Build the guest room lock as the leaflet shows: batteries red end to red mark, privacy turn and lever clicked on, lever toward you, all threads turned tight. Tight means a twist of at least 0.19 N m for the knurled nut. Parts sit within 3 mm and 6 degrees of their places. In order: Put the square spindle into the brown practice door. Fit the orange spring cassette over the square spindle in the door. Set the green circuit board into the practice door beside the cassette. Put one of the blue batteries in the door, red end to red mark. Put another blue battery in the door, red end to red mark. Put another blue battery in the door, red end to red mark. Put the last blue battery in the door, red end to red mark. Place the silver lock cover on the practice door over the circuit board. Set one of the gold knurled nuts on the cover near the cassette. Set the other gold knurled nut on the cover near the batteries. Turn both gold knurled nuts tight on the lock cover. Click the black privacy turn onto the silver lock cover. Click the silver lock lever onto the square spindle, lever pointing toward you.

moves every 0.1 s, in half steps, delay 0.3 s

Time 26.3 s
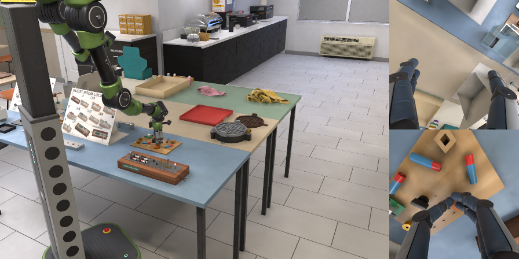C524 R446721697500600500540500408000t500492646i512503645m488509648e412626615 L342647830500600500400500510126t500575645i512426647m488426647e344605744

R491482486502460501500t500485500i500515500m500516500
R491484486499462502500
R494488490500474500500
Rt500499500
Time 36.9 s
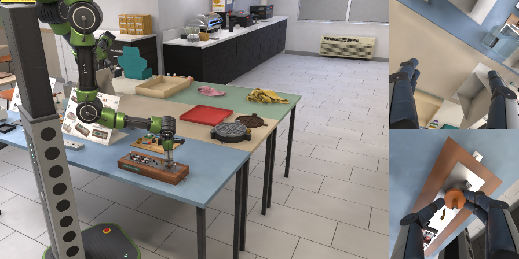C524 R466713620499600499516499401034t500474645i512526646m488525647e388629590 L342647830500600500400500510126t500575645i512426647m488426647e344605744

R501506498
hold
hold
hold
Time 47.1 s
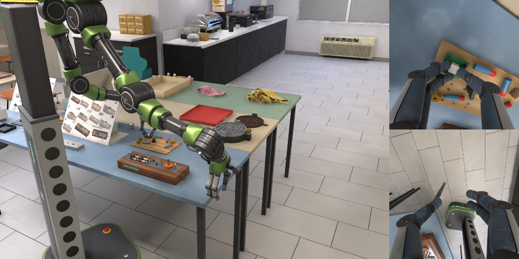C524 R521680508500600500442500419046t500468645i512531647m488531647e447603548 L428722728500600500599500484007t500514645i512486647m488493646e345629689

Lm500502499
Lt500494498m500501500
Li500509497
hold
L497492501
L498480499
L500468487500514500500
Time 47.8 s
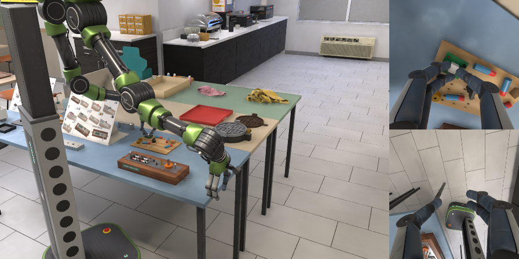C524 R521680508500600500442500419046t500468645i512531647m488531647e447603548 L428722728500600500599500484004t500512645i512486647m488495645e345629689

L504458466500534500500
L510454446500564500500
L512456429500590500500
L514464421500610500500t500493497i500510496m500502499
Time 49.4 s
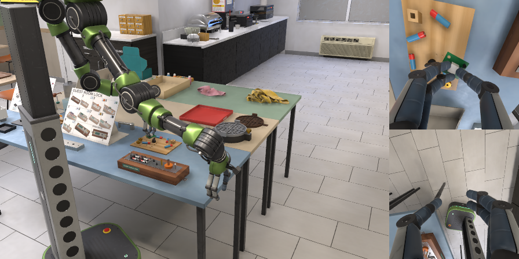C524 R521680508500600500442500419046t500468645i512531647m488531647e447603548 L435706695501600501456501410004t500512645i512486647m488496645e363625688

L506488449517622484500
L510490451518622496500
L508492450519622507500
L511490447518622518500
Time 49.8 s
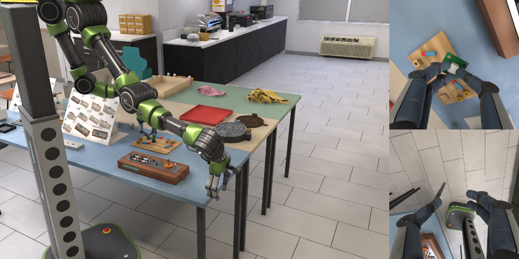C524 R521680507500600500442500419046t500468645i512531647m488531647e447603548 L437704685519598503410519461004t500512645i512486647m488496645e357627682

L512490446519620528500
L512488441518620530500
L511490440515618528500
L512490438512620520500
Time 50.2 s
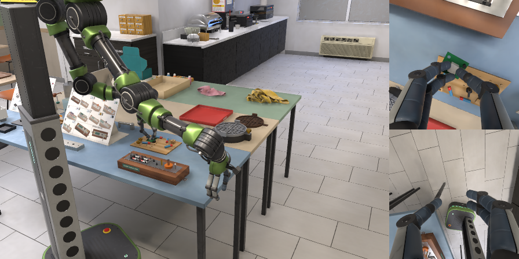C524 R521681508500600500442500419046t500468645i512531647m488531647e447603548 L439702675520598497411519541004t500512645i512486647m488496645e360626678

L509492439506622510500
L507492438503624504500
L507494438500624500500
L511494436501626498500
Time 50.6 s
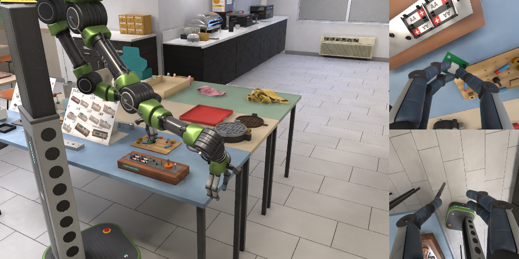C524 R521681508500600500442500419046t500468645i512531647m488531647e447604548 L441701667503600498450503586004t500512645i512486647m488496645e367623671

L511496436499626497500
L512498429499626497500
L513500426499624497500
L514504421498622499500
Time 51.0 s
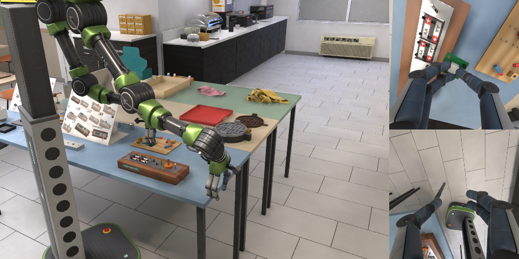C524 R521680508500600500442500419046t500468645i512531647m488531647e447604548 L443700656499600500521501598004t500512645i512486647m488496645e360625669

L515508418498620499500
L514518421496608498500
L512528429496592498500
L509532448496564498500
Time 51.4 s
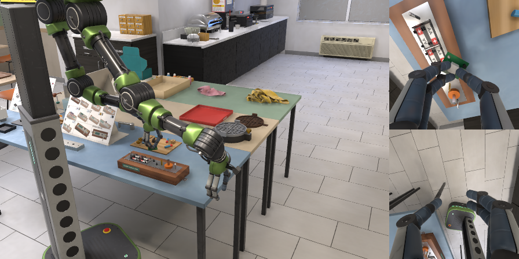C524 R521681508500600500442500419046t500468645i512531647m488531647e447603548 L446700642499600501586501550004t500512645i512486647m488496645e355627670

L505528469496534498500
L500522487
L498512495
L498506499
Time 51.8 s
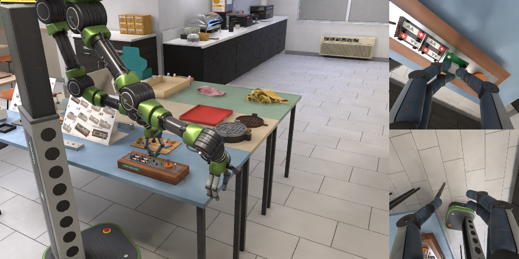C524 R521680508500600500442500419046t500468645i512531647m488531647e447604548 L449704630499600501600501495004t500512645i512486647m488496645e357626668

L498502499
hold
hold
hold
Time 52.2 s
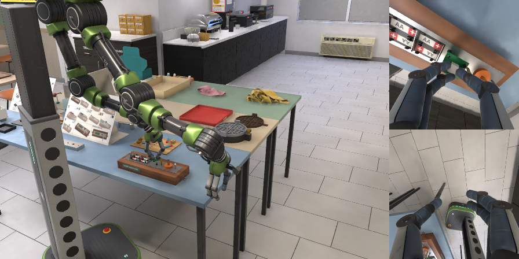C524 R521681508500600500442500419046t500468645i512531647m488531647e447604548 L449707628500600500599500490004t500512645i512486647m488496645e358625667

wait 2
L496500503
L495502504501500498500
L494506508503500499500
L495508506
L495510504
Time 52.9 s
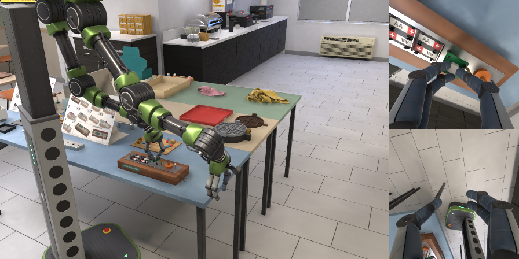C524 R521680508500600500442500419046t500468645i512531647m488531647e447604548 L449707628500600500600500490004t500512645i512486647m488496645e358625667

L497512501
L497512501
L497510501
L497510501
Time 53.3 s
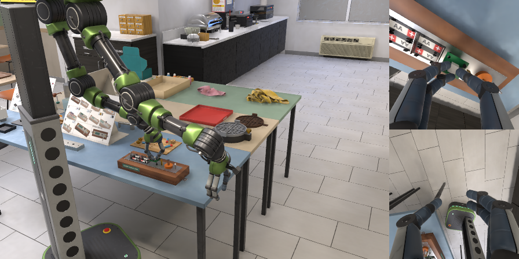C524 R521680508500600500442500419046t500468645i512531647m488531647e447604548 L449709629500600501600500490004t500512645i512486647m488496645e358625667

L496508500
L497508501
L497506501t500494498i500511496
L497508501
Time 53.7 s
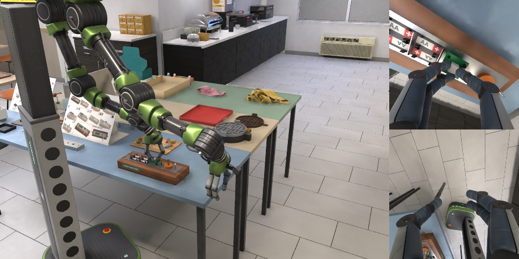C524 R521681508500600500442500419046t500468645i512531647m488531647e447604548 L449711629500600501600500490004t500512645i512486647m488496645e359625667

L497508501
L497506501
L497504501
hold
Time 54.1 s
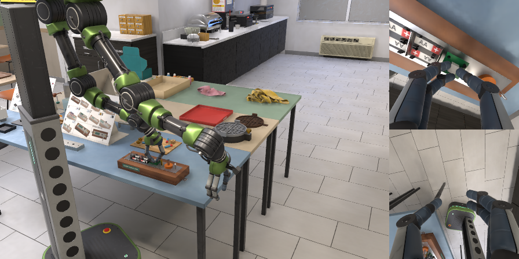C524 R521680508500600500442500419046t500468645i512531647m488531647e447604548 L449713629500600501600500490004t500512645i512486647m488496645e359625667

L497504501
L497498501
hold
hold
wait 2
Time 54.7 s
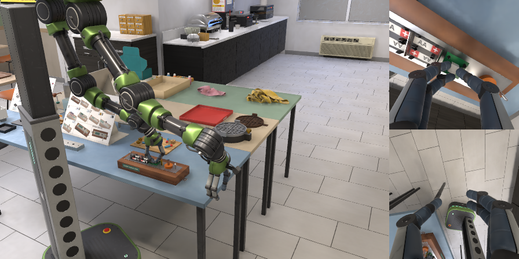C524 R521680508500600500442500419046t500468645i512531647m488531647e447603548 L449713629500600501600500490004t500512645i512486647m488496645e360625667

hold
Lt500496499i500506498m500501500
Lt500499500i500501500m500501500
Lt500501500i500499500m500499500
Lt500503500i500497500m500497500
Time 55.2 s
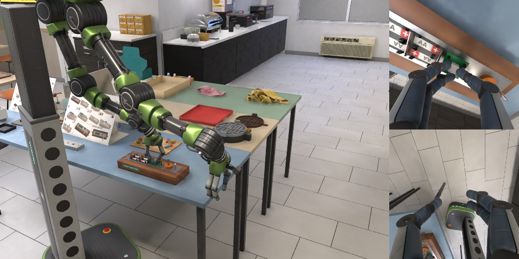C524 R521680508500600500442500419046t500468645i512531647m488531647e447604548 L449713629500600501600500490004t500512645i512486647m488496645e359625667

Lt500504500i500496500m500495500
Lt500507500i500493500m500488501
Lt500507500i500493500m500488501
Lt500507500i500494499m500490501
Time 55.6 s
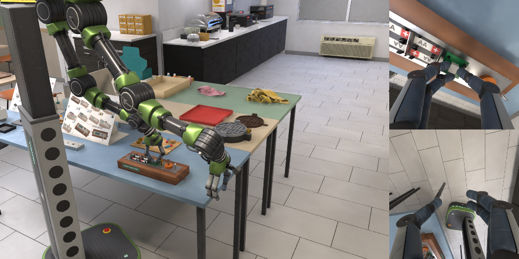C524 R521681508500600500442500419046t500468645i512531647m488531647e447604548 L449713629500600501600500490007t500514645i512485647m488495645e359625667

Lt500503500
hold
L497494501t500499500i500501500
L496484500t500498499i500501500m500501500
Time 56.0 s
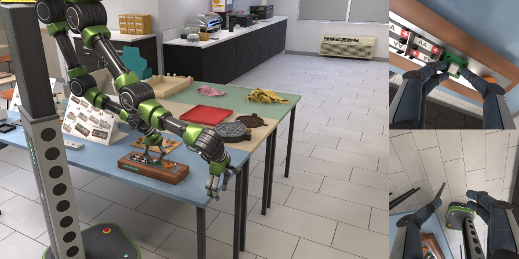C524 R521680508500600500442500419046t500468645i512531647m488531647e447604548 L449713629500600501600500490024t500522645i512478646m488483646e359625667

L497472510500498500500t500495498i500503499m500503499
L495460531500494500500t500492498i500505499m500506499
L495456567500486500500t500501501i500499501m500499501
L493462605500474500500t500500501i500501500m500499500
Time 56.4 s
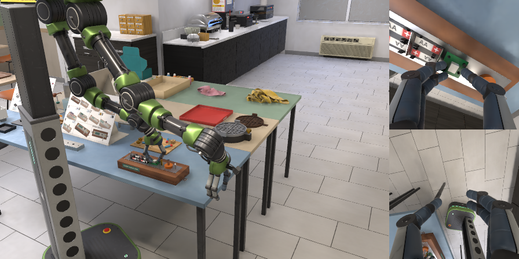C524 R521681508500600500442500419046t500468645i512531647m488531647e447604548 L449712629500600501600500490024t500521645i512478646m488482646e359625667

L491474635500460500500i500500501m500498501
L488484654500448500500i500501500m500501500
L489492661501440498500t500496499i500502500m500503500
L490498664501434498500t500493498i500505499m500506499
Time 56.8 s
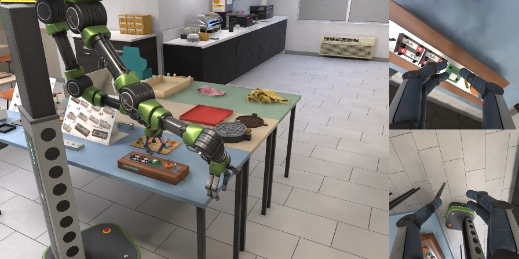C524 R521681507500600500442500419046t500468645i512531647m488531647e447604548 L448706638500600501600500497020t500518645i512479646m488484646e354627671

L490502664501430498500t500501500i500499500m500499500
L490506664500428500500t500503501i500502500
L490508664500428500500m500496501
L492512664502430501500i500501501
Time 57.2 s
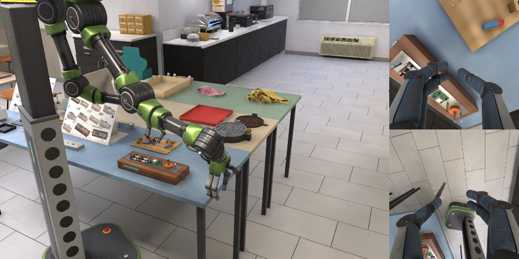C524 R521680508500600500442500419046t500468645i512531647m488531647e447603548 L447704668500600500594500535013t500514644i512482646m488487646e347629677

L490516664503434499500
L490522659503442499500
L492526647503452499500
L492528624503462499500
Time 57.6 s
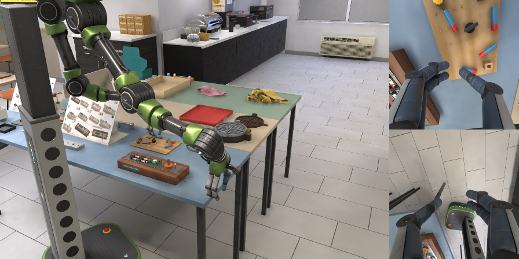C524 R521680508500600500442500419046t500468645i512531647m488531647e447603548 L445705693500600499575501566018t500518645i512482646m488483647e348629681

L493528596503474499500
L496526561
L497520532
L497512514
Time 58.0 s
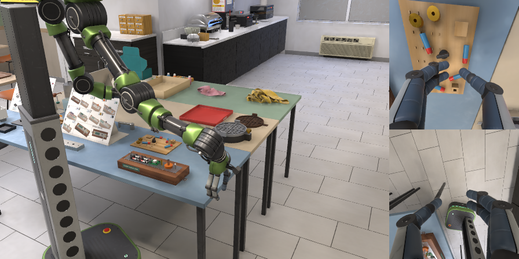C524 R521680508500600500442500419046t500468645i512531647m488531647e447603548 L444710720500600499549500587018t500518645i512482647m488483647e354627685

hold
L498502504500500500500
hold
hold
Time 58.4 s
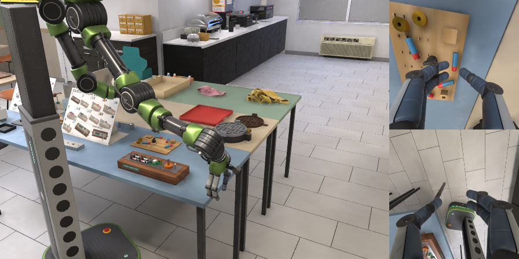C524 R521680508500600500442500419046t500468645i512531647m488531647e447603548 L444714726500600500546500589018t500518645i512482647m488483647e358626688

hold
hold
L497504501
L498512499
L498526499
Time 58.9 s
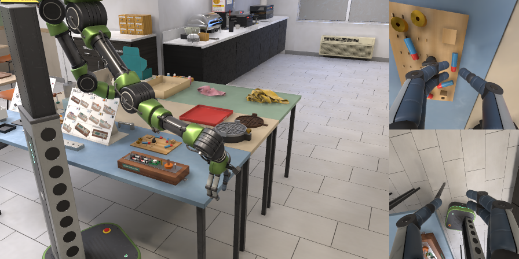C524 R521680508500600500442500419046t500468645i512531647m488531647e447603548 L444714726500600500546500589018t500518645i512482647m488483647e358626688

L498538499
L499542502
L499536502
L497528501
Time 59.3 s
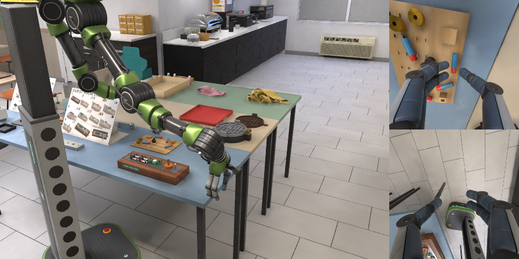C524 R521680508500600500442500419046t500468645i512531647m488531647e447603548 L444717726500600500546500589018t500518645i512482647m488483647e359626688

L497520501
hold
hold
hold
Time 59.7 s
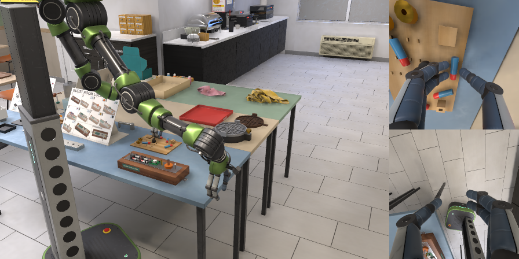C524 R521680508500600500442500419046t500468645i512531647m488531647e447603548 L444723726500600500546500589018t500518645i512482647m488483647e363624690

Lt500497500i500505500m500504500
L498500499t500496500m500505500
Lt500496500i500506500m500505500
Lt500496501i500506500m500506500
Lt500501500i500503500m500501500
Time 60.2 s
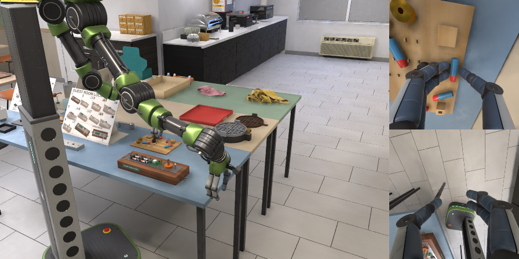C524 R521680508500600500442500419046t500468645i512531647m488531647e447603548 L444724726500600500546500589018t500518645i512483647m488483647e364624690

Lt500497499i500503499m500503499
Lt500493497i500504498m500505498
Lt500492497
Lt500492497i500505498m500505498
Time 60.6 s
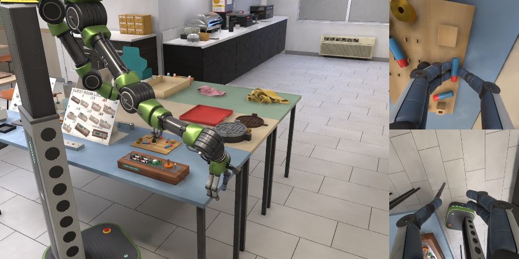C524 R521680508500600500442500419046t500468645i512531647m488531647e447603548 L444724726500600500546500589011t500515646i512487648m488488647e365624690

hold
Lm500506498
hold
hold
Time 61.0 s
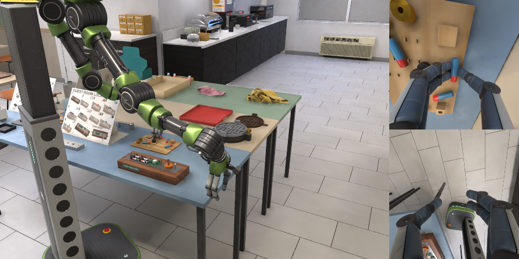C524 R521680508500600500442500419046t500468645i512531647m488531647e447603548 L444724726500600500546500589009t500514645i512488647m488488647e365624690

L497490501
L496480498
L494462486
L487452464
L482442434500502500500
L474442406
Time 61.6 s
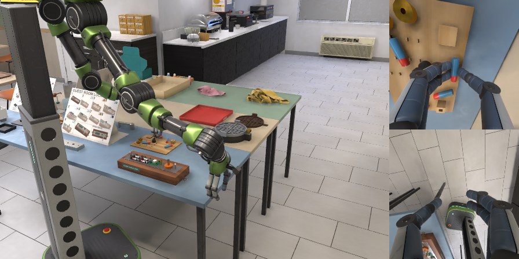C524 R521680508500600500442500419046t500468645i512531647m488531647e447603548 L444722726500600500546500589009t500514645i512488647m488488647e364624690

L469442385
L465446372499502502500
L464452364499504502500
L463458362
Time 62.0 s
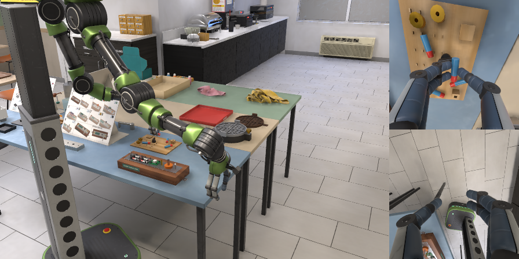C524 R521680508500600500442500419046t500468645i512531647m488531647e447603548 L441713714500600500547499588009t500514645i512488647m488488647e354627685

L464464360497504501500
L463468357
L463474357497504501500
L462482356
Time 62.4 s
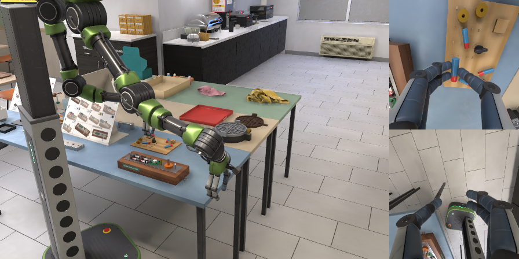C524 R521680508500600500442500419046t500468645i512531647m488531647e447603548 L436706694500600501548499588009t500514645i512488647m488488647e344629680

L464494360
L467506368499502502500
L473522391
L479534419
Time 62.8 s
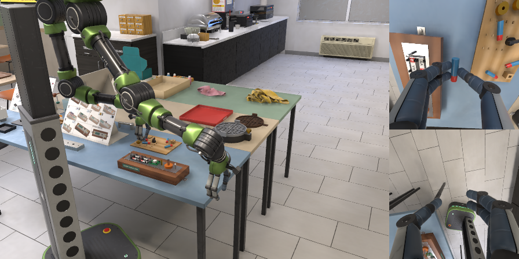C524 R521680508500600500442500419046t500468645i512531647m488531647e447603548 L430701667500600500550500587009t500514645i512488647m488488647e340630678

L485536451
L492528476498502499500
L496518491
L496510498
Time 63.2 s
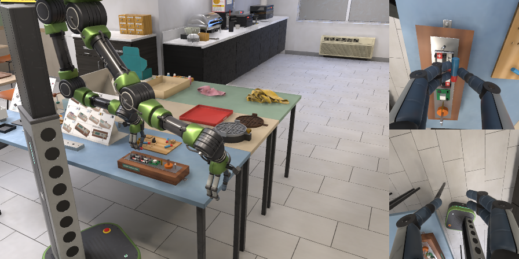C524 R521681508500600500442500419046t500468645i512531647m488531647e447603548 L426704650499600501551500586009t500514645i512488647m488488647e343629675

hold
hold
hold
hold
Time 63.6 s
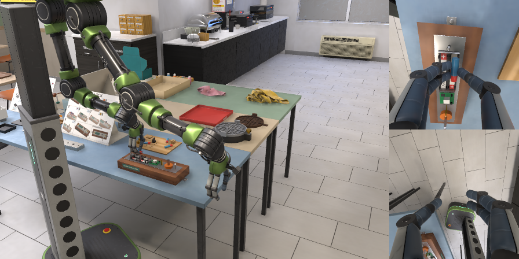C524 R521680508500600500442500419046t500468645i512531647m488531647e447604548 L425708647500600500551500586009t500514645i512488647m488488647e344629674

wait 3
L496502498499500497500
L495504497496500495500
L494508499497500494500
L496510500
L497510501
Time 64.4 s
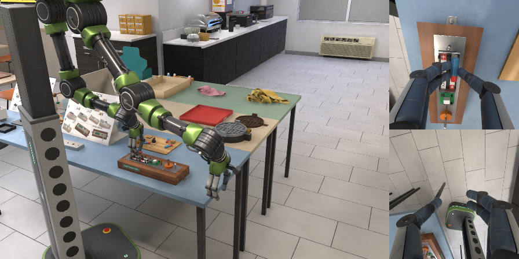C524 R521680508500600500442500419046t500468645i512531647m488531647e447603548 L425708647500600500551500586009t500514645i512488647m488488647e344629674

L498510499
L498508499
L498508499
L497508501
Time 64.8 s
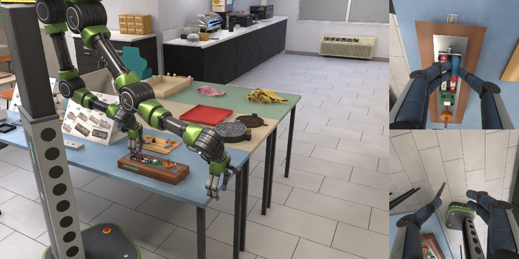C524 R521680508500600500442500419046t500468645i512531647m488531647e447603548 L425710647503600498551500586009t500514645i512488647m488488647e343629675

L497508501
L497508501
L497498501
hold
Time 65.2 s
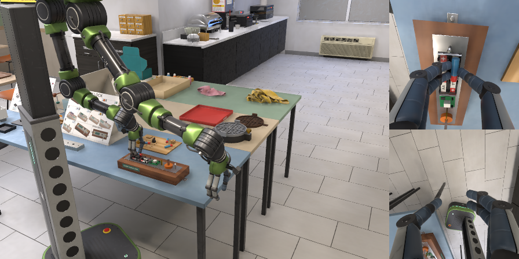C524 R521680508500600500442500419046t500468645i512531647m488531647e447603548 L425712647503600498551500586009t500514645i512488647m488488647e343629674

hold
hold
hold
hold
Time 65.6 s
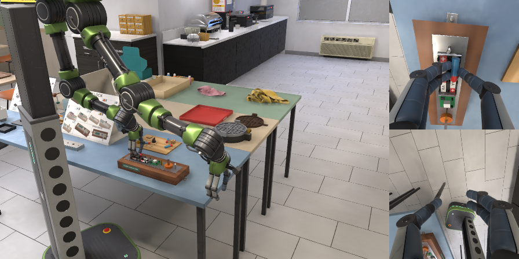C524 R521681508500600500442500419046t500468645i512531647m488531647e447603548 L425712647503600498551500586009t500514645i512488646m488488647e343629674

Lt500495498i500504499m500504498
Lt500498499i500501499m500502499
Lt500501500i500499500m500499500
Lt500502500i500498500m500498500
Lt500502500i500497500m500497500
Lm500498500
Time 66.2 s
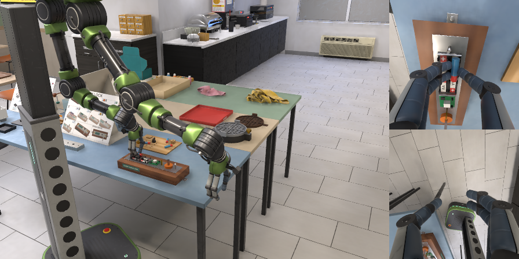C524 R521680508500600500442500419046t500468645i512531647m488531647e447603548 L425712647503600498551500586010t500515645i512488647m488488647e343629674

Lt500499500
L496492500t500499500
L496482503t500501500i500496501m500497501
L498468517500498500500m500496500
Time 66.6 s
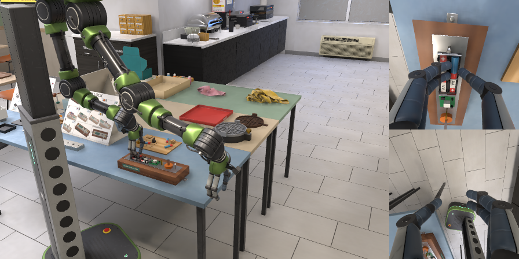C524 R521680508500600500442500419046t500468645i512531647m488531647e447603548 L425712647503600498551500586013t500517645i512487646m488486647e343629674

L501458537500496500500m500497500
L502460571500492500500i500499500
L503470603502486501500
L505486629502480501500
